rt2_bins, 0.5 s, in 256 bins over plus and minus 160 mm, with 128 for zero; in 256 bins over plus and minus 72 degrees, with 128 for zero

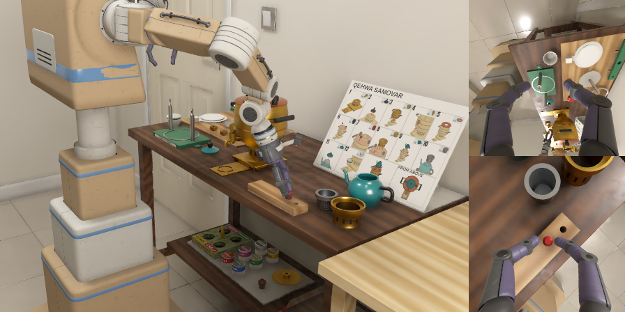R 331 -526 824, 28 -30 -91, -74 -67 -1, 24, tips 0 -20 146, 0 20 147. L 428 338 1030, -2 -25 -97, 99 -12 1, 56, tips 0 37 146, 0 -36 147. Base. Camera -539 -1492 1392, 55 76 -34, 82 -58 1

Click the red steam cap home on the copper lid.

0 128 128 128 128 128 128 255 128 137 125 128 116 124 128 128 128 128 128 128 141 128 128 128 128 128 128 128 128 128
